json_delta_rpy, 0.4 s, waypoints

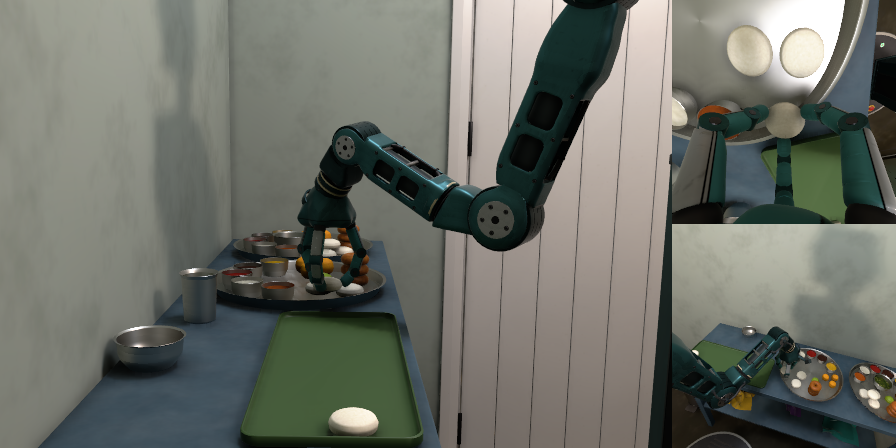R 448 -212 50, 0 1 -100, -74 68 0, 44, tips 0 -29 152, 27 16 152, -27 15 152. Base. Camera 343 953 323, 8 -99 -15, -100 -8 1

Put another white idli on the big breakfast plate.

{"arm": {"position": {"x": 9.7, "y": -25.2, "z": -24.9}, "rotation": {"roll": -0.5, "pitch": -0.1, "yaw": -2.3}, "grip": 0.20, "thumb": {"thumb_x": 0.0, "thumb_y": 4.7, "thumb_z": -1.8}, "index": {"index_x": -6.6, "index_y": -3.2, "index_z": -2.3}, "middle": {"middle_x": 5.8, "middle_y": -3.3, "middle_z": -2.6}}, "base": {"forward": -0.2, "left": 0.0, "turn_left": 0.0}}
